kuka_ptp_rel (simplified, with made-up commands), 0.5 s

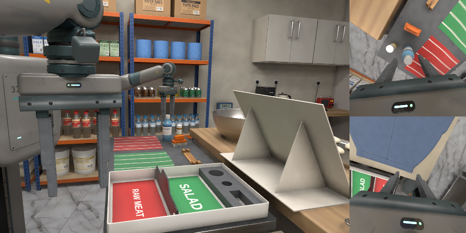R joints 106 59 -83 127 109 -101 -55, 450 -287 216, 0 0 -100, -82 -58 0, 61. L joints 130 97 -112 100 -92 108 -17, 384 683 150, -1 0 -100, -34 -94 0, 75. Torso joints 653. Base. Camera 654 -593 387, -17 97 -18, 98 18 3

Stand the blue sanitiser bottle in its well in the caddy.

L: PTP_REL {A1 0.02, A2 1.71, A3 -7.65, A4 0.80, A5 -2.29, A6 -7.36, A7 -0.27}
